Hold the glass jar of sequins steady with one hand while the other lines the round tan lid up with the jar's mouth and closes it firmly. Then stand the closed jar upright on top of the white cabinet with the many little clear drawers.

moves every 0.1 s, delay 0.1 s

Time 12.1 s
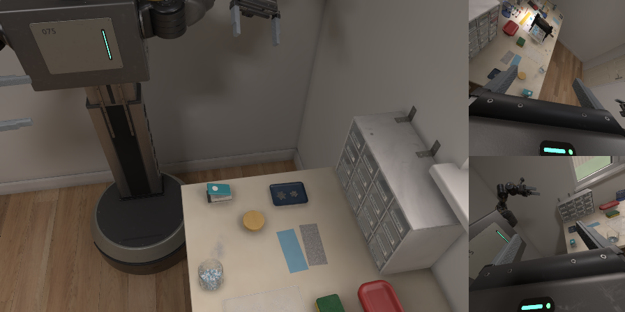C550 R384649418596507529526523406110e268679419 L516640467505550413413459472110e517638581

hold
R500501500 L500501500
R500505500e500505500 L500505500e500505500
R500510500e500511500 L500510500e500510500
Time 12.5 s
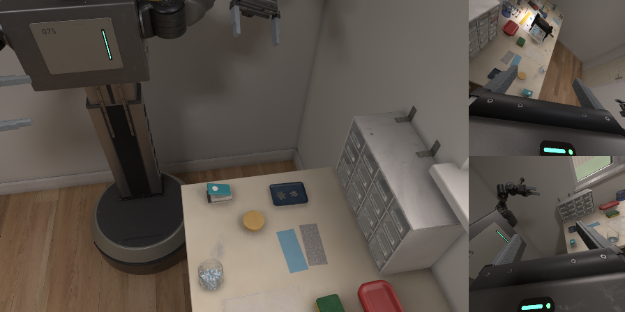C550 R384649418596507529526523406110e268679420 L516640467505550413413459472110e517638581

R500516500e500516500 L500515500e500516500
R500520500e500520500 L500519500e500520500
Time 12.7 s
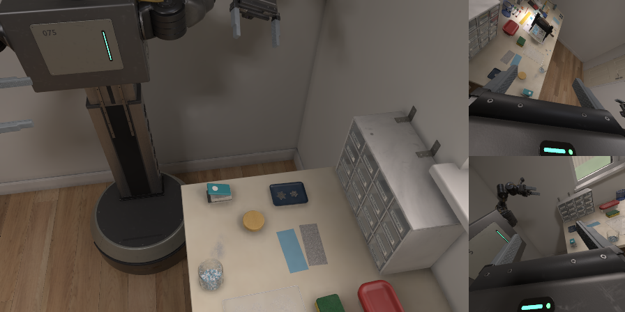C550 R384651418596507529526523406110e268681420 L516642467505550413413459472110e517640581

R500524500e499523501 L500524500e500524500
R500528500e499526502 L500528500e500527501
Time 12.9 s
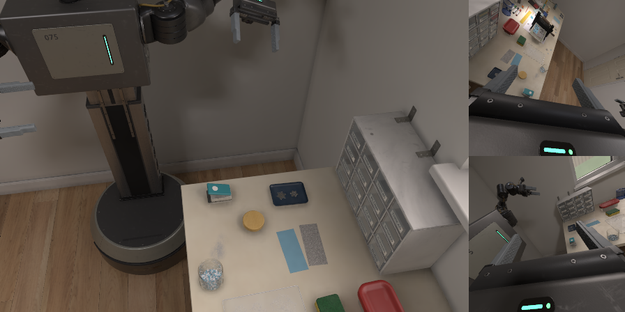C550 R384655418596507529526523406110e268685420 L516646467505550413413459472110e517644581

R500528500e499526502 L500528500e500526501
R500522500e500523500 L500523500e500522500
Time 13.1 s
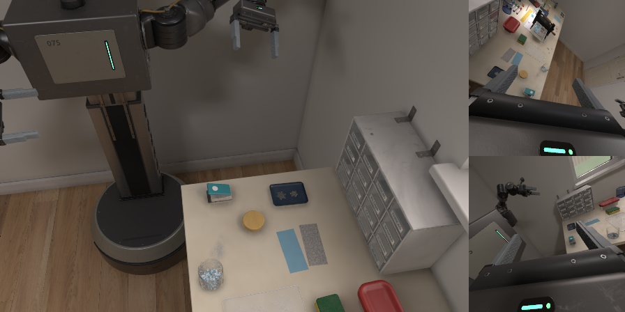C550 R384660418596507529526523406110e268690420 L516651467505550413413459472110e517649581

R500522500e500522500 L499522500e500522500
R500521500e500522500 L499521500e500522500
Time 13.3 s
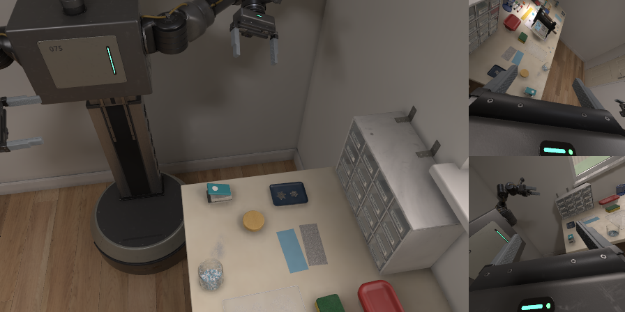C550 R384665418596507529526523406110e268695420 L516656467505550413413459472110e517654581

R500522500e500522500 L500522500e500522500
R500521500e500521500 L500521500e500521500
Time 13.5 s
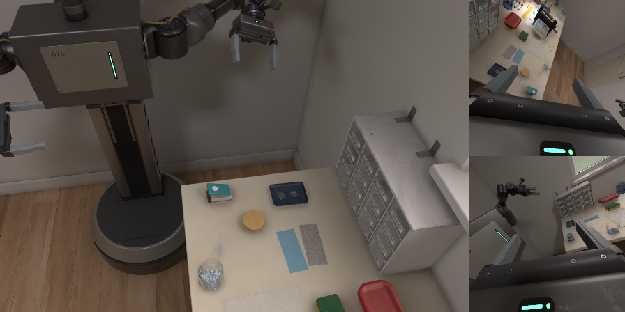C550 R384670418596507529526523406110e268699420 L515661467505550413413459472110e517658581

R500521500e500521500 L500521500e500521500
R499521500e500521500 L500521500e500522500
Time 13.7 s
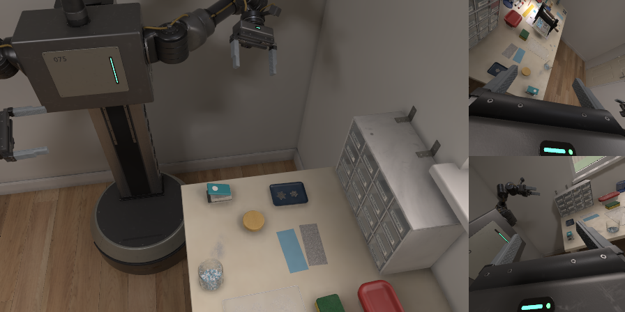C550 R384674418596507529526523406110e268704420 L515665467505550413413459472110e517663581

R499523500e500523500 L500523500e500523500
R500523500e500523500 L500522500e500523500
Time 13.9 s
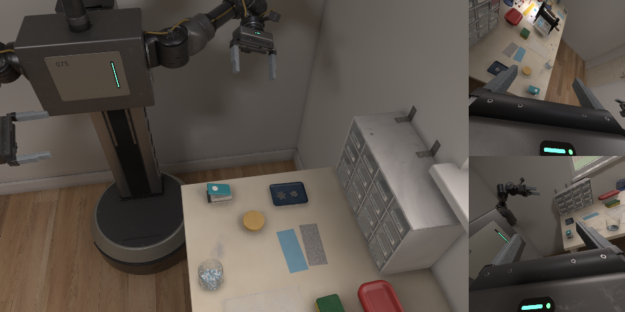C550 R384678418596507529526523406110e268708420 L516669467505550413413459472110e517667581

R500522500e500523500 L500522500e500523500
R500522500e500523500 L500523500e500523500
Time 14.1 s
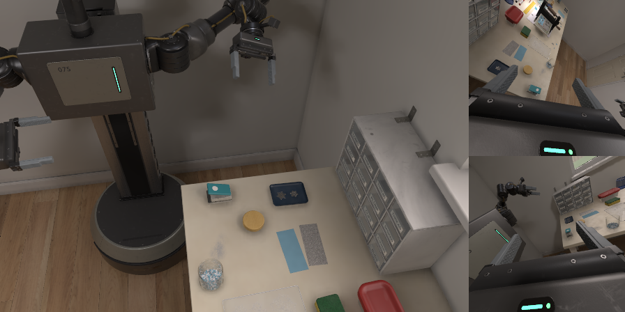C550 R384683418596507529526523406110e268713420 L515674467505550413413459472110e517672581

R500523500e500523500 L500524500e500523500
R500523500e500522500 L500522500e500522500
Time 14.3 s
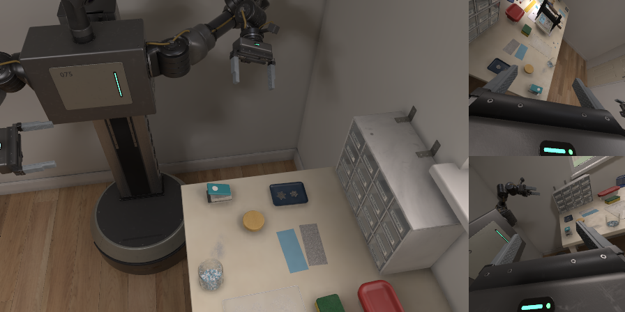C550 R384687418596507529526523406110e268717420 L516679467505550413413459472110e517676581

R500522500e500522500 L500521500e500522500
R500521500e500522500 L500521500e500522500
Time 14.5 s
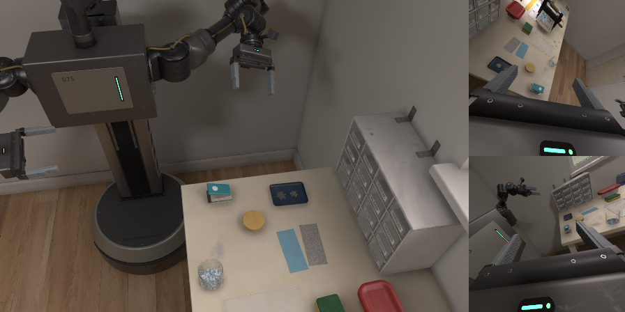C550 R384692418596507529526523406110e268722420 L516683467505550413413459472110e517681581

R500521500e500522500 L500522500e500522500
R500521500e500522500 L500522500e500522500
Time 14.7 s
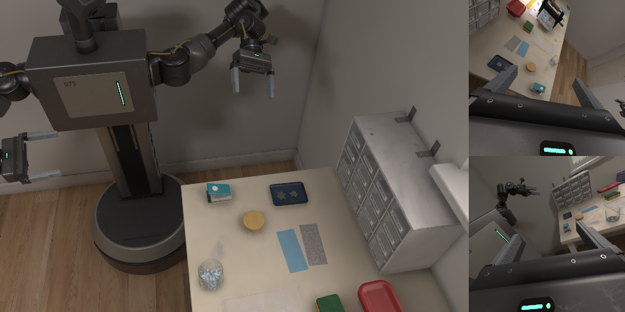C550 R384696418596507529526523406110e268726420 L516688467505550413413459472110e517685581

R500522500e500522500 L500522500e500522500
R500521500e500522500 L499521501e500521500
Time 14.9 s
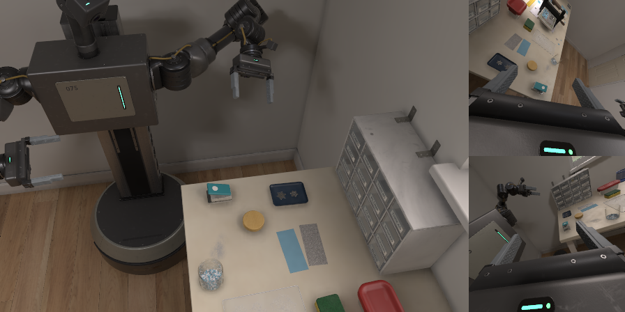C550 R384701418596507529526523406110e268730420 L516692467505550413413459472110e517690581

R500518500e500519499 L499518500e500518500
R500512500e501515498 L500512500e499514500
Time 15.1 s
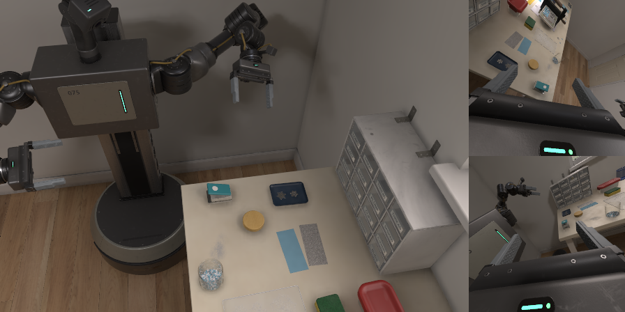C550 R384705418596507529526523406110e268735420 L516696467505550413413459472110e517694581

R500508500e500509498 L500507500e500508500
Re501504499
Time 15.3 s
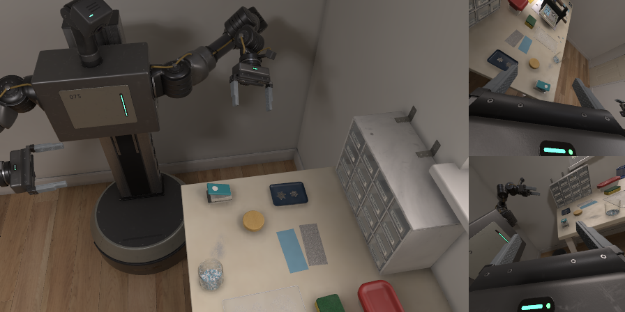C550 R384708418596507529526523406110e268738420 L515699467505550413413459472110e517697581

hold
hold
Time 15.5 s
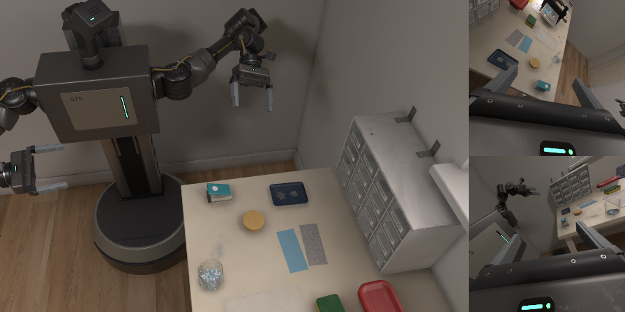C550 R384708418596507529526523406110e268739419 L515700467505550413413459472110e516698581

hold
R505502498500501501500 L501503497500502499500
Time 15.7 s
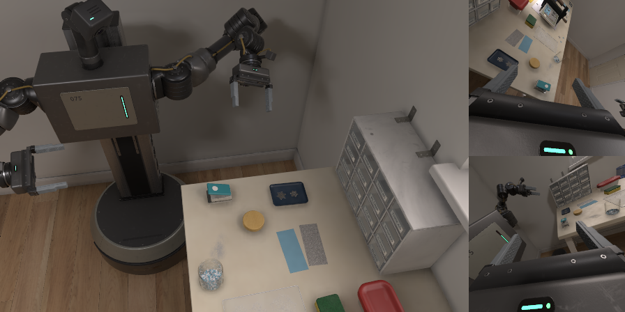C550 R384708418596507529526523406110e268739419 L515700467505550413413459472110e517698581

R511505494499503501500 L501507493501504498500
R523510488498506503500 L502514487502507497500
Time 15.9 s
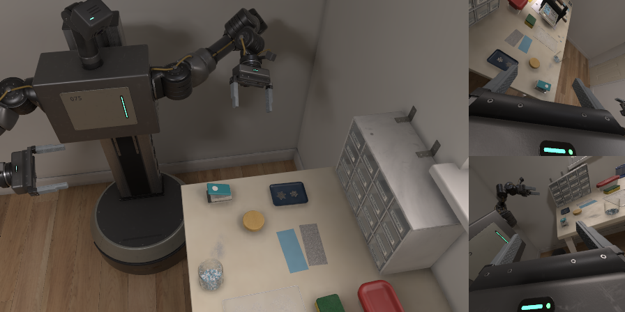C550 R385709417596508528525523406110e269739419 L515700466504550413413460473110e517698581

R533515482498508504500 L502520481502510495500
R542518477497511505500 L503525475503513494500
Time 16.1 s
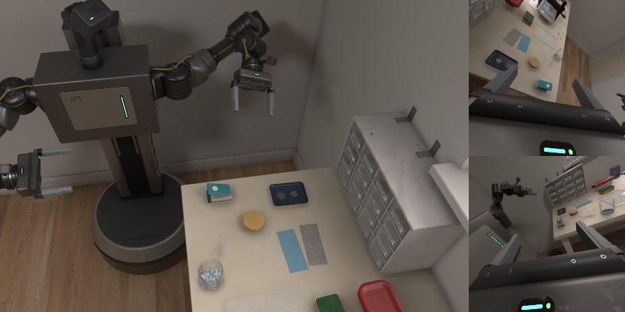C550 R390711415597510523521522405110e272739417 L516703463500551414410462477110e519699578

R547521474497513506495 L504528472503515493496
R550522473496513506500 L504530471504516492500
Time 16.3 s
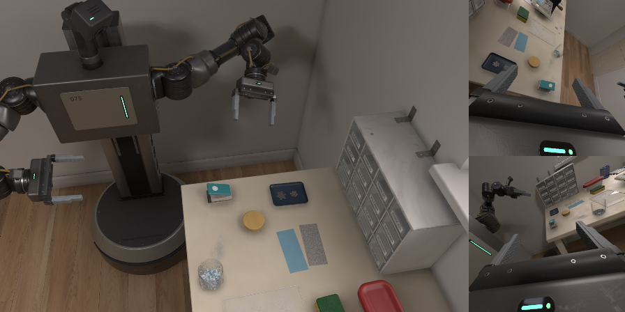C550 R399715410598514516513521403110e278740413 L516708458494553415407467485110e524700574

R550522473496513506493 L503530472503517492494
R549522472496514506500 L503530472504517492500
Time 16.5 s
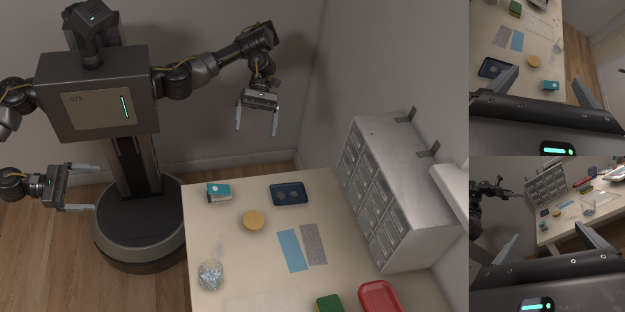C550 R409719404598518507504519402103e287740409 L517714452488555418404472496103e528701568

R548522472496514506497 L504529472503516492500
R549522472496514506500 L504529471503516492500
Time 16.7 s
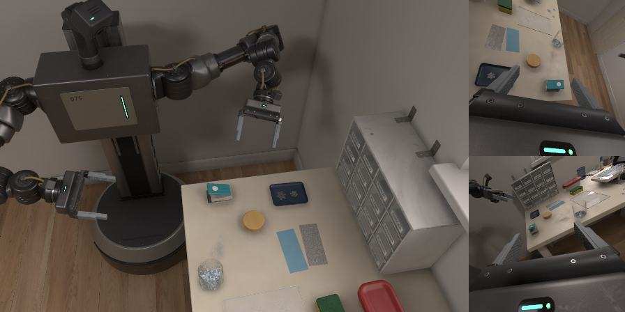C550 R419724399597522497494516402100e296740405 L518720447481558421403477507103e532702562

R549522472496514506497 L504529472503516492496
R549522472497514506500 L504530472504516492500
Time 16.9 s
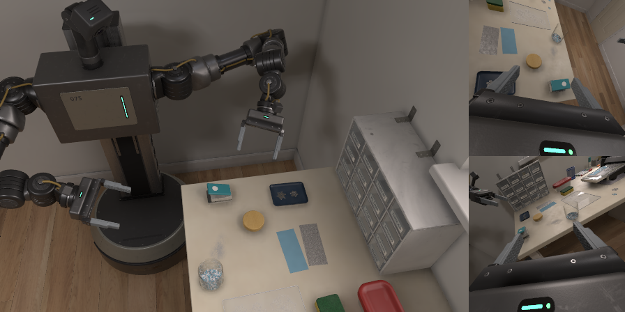C550 R429728393596526488484513402097e306741403 L519726441475561425403482517099e536702555

R549522472497514507500 L504530472504516492497
R549521472496514507500 L504530472503516492500
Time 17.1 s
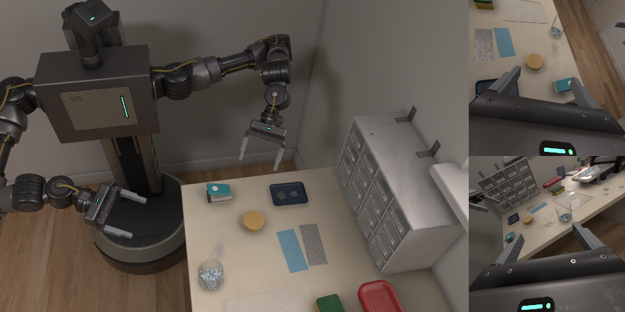C550 R439733388593530479475510404097e316741402 L519732435471564429405487528096e540702547

R548521473496513506500 L504529472503516492500
R546523474497512505500 L504530473503516492500
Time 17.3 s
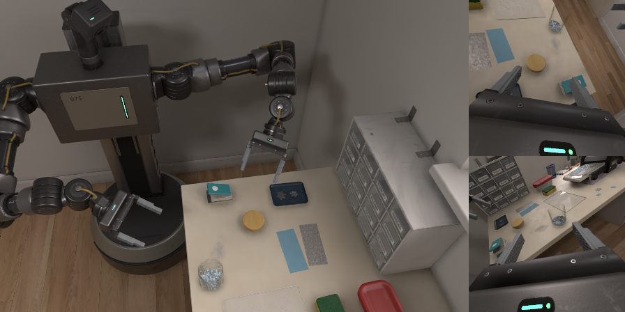C550 R448737382589533470466506406097e326740401 L520738429466567434408491538096e543703539

R541524476497511504500 L504528473503516492500
R535527479497509503500 L504526476503514493500
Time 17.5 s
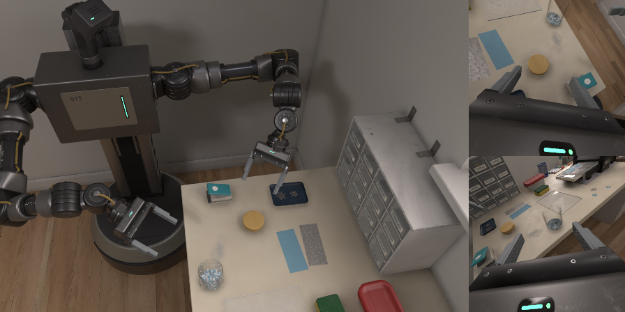C550 R458741377586536463459503409097e336740402 L521744424463571440413495548096e545705529

R530529482498506502500 L503522479503512494500
R524529486 L502516485502509495500
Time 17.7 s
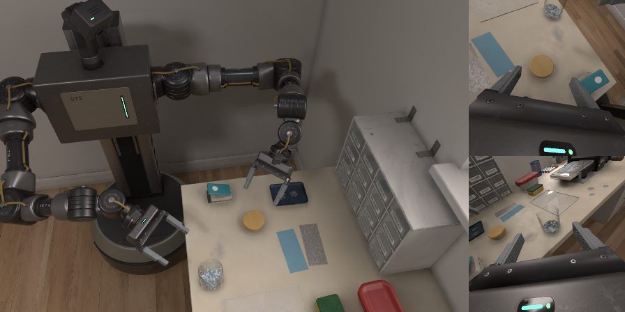C550 R465747373582537457454500411097e344741404 L522749419460574445418498557096e547708520

R518526489500502500500 L501510490501506496500
R511520493500501500500 L501504496
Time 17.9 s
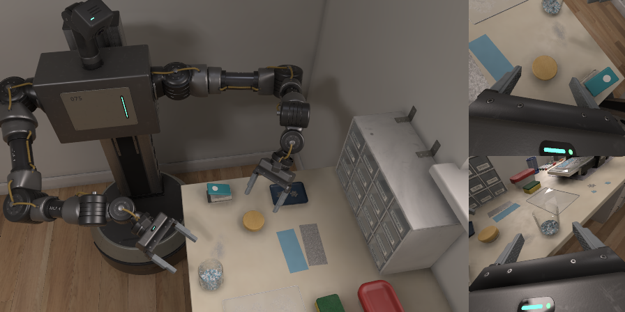C550 R469753371582538456453500412097e349742405 L522753416459576449421500562096e547710513

R506512496
R503506499
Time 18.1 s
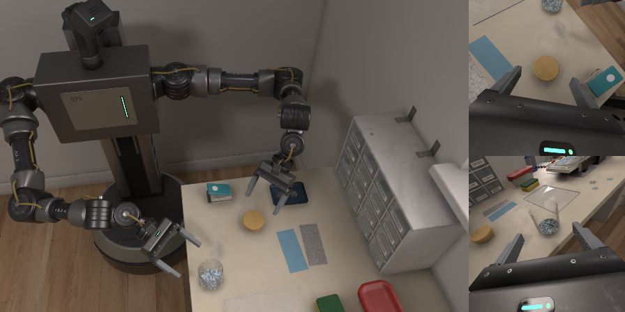C550 R471756369581538455452500412097e351744407 L523753415460576449422500563096e547711511

hold
hold
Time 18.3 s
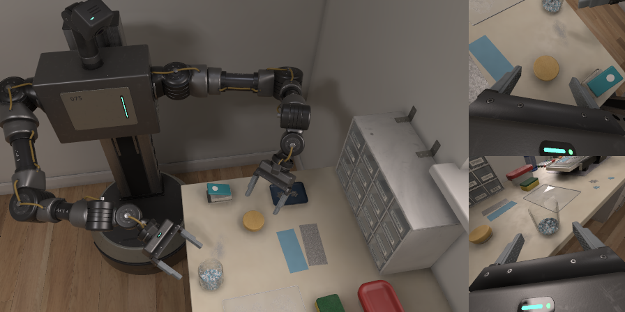C550 R472757369581537455452500412097e352744407 L523753416460576449422500563096e547711511

hold
R502501498 L498503498
R505503497 L497507496
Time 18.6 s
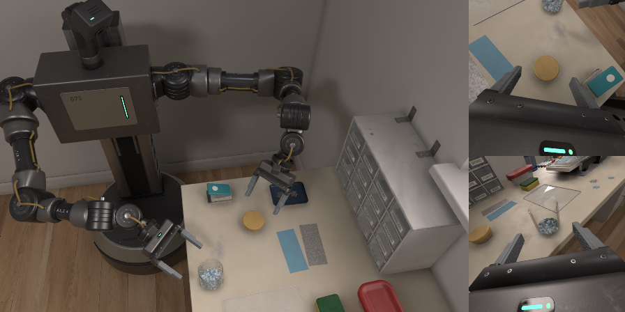C550 R472757369581537455452500412097e352744407 L523753415460576449422501562096e547711511

R511505494 L494513492
R515508491 L492518490
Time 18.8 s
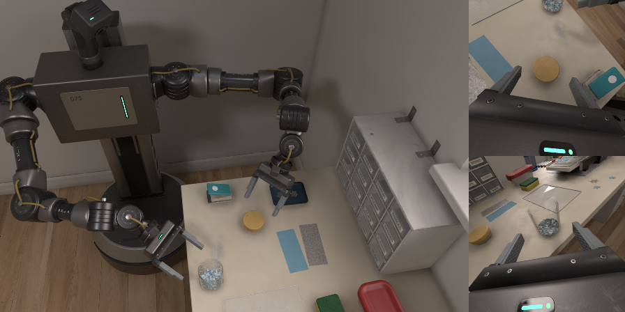C550 R473758368581537455452500412097e353744407 L522755414460576449422501562096e547711511

R520509489 L490522488
R522510488 L490523488
